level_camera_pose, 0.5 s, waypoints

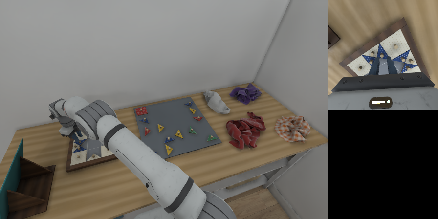R -477 709 528, 0 100 0, 19 0 98, 22. Base. Camera 1577, 0 68 73, 100 0 0
R381677382500600500519500598022 B500500500

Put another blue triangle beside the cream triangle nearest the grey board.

R425674405497600503564500577022
